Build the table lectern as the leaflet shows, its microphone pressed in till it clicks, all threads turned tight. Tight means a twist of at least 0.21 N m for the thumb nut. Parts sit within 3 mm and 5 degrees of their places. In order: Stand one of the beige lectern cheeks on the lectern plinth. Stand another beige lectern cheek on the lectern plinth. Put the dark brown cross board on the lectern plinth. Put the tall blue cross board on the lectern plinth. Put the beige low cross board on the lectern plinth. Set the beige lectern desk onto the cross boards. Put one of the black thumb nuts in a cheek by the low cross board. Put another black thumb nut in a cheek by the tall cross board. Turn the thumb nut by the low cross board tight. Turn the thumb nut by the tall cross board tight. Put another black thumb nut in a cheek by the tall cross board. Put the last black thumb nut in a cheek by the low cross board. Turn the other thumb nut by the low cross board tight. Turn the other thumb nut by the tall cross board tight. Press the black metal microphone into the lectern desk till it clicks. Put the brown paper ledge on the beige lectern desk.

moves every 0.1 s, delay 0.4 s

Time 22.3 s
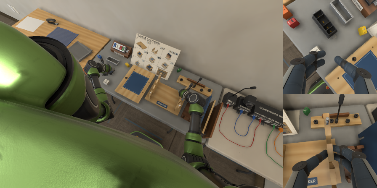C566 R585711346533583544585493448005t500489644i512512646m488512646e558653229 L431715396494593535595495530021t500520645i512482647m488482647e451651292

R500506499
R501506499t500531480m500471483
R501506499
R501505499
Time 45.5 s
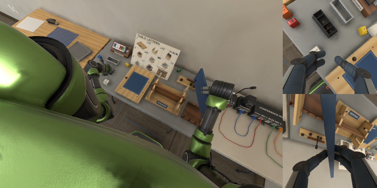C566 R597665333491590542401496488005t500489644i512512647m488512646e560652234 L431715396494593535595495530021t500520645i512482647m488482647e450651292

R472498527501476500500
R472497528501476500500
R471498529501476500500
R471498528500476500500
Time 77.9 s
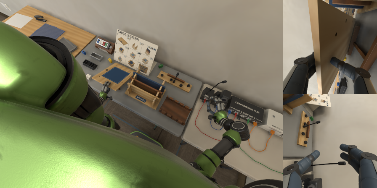C566 R616686321485517597514403519048t500467646i512532647m488532646e557654219 L432722374532485594505599515005t500509638i512487647m488487647e457654274

L498450488508500497500
L497449488507500498500
L497450489507501498500t500483494i500529481m500530481
L498450489507501498500
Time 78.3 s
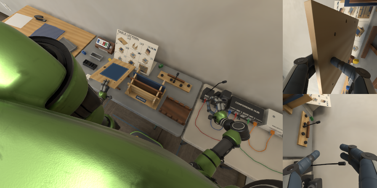C566 R616686321485517597514403519048t500467646i512532647m488532646e557654219 L431711372530471591509596528005t500510639i512487647m488487646e461654270

L501450489507503498500
L509451490507507498500
L518455492507511498500t500484495i500530480m500530480
L529465495506517498500
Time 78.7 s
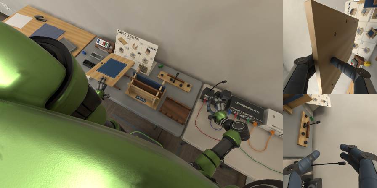C566 R616686321485517597514403519048t500467646i512532647m488532646e557654219 L430694369530467589510594532005t500510639i512487647m488487646e469653263

L537477498505521498500
L542486501504523498500
L543492503503524498500
L544494503503525498500
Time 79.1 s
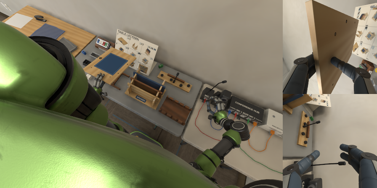C566 R616686321485517597514403519048t500467646i512532647m488532646e557654219 L434678366537463585515593534006t500510639i512488646m488488646e473652260

L545495504503525499500
L546495504503525499500
L546495504503524499500
L546495504502524498500
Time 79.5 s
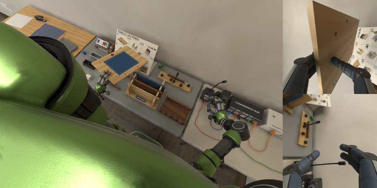C566 R616686321485517597514403519048t500467646i512532647m488532646e557654219 L449674366558461572525592530006t500511640i512488646m488488646e468653262

L546495504502525498500
R498500501501498501500 L546495504502525498500
R496502504502495501500 L547495504502525498500t500483495i500530479m500530479
R493504509503492501500 L547495504502524498500
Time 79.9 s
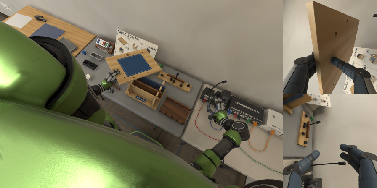C566 R616686321485517597514403519048t500467646i512532647m488532646e557654219 L465672367576461552532592522006t500511640i512488646m488488646e462653266

R490506512503489501500 L547495505501524498500
R487508517504485501500 L547495505501525498500
R484510520505482502500 L548495505501525497500
R483510523505481502500 L548495504501524497500t500481493
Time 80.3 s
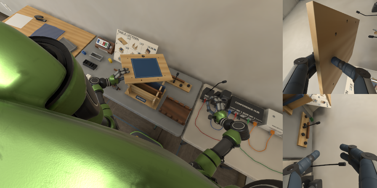C566 R615687322482515597514403518048t500467646i512532647m488532646e559653220 L482671368588461527537592512007t500512640i512488646m488488646e457654276

R483510522505481502500 L547495504501524497500
R484509520505483502500 L543495503500522498500
R486507516504485502500 L538495503500519498500
R489505512503489501500 L529496501500514498500
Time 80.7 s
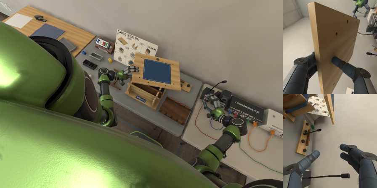C566 R611689327467511594513402516048t500467646i512532647m488532646e564653225 L496670370592462504538592502007t500512641i512488646m488488646e456653286

R493503508502492500500 L520496501500510497500
L511497499500506497500
hold
hold
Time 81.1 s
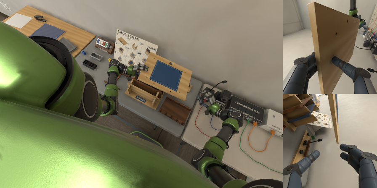C566 R604693335446504584512402512048t500467646i512532647m488532646e575650235 L512669370589462477537592491007t500512641i512488646m488488646e458648303

R499499499 L500497498499500497500
R499499499 L500497498499500496500i500530479m500531479
hold
L500498499499500496500
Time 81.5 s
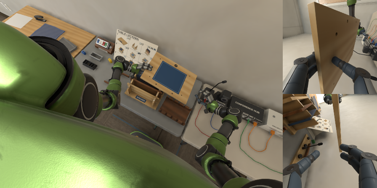C566 R603694337442503581512401512048t500467646i512532647m488532646e576649237 L516669371587462470536592488007t500512641i512488646m488488646e459647307

L500498499498500496500
hold
hold
R497495502t500505500i500496500m500496500
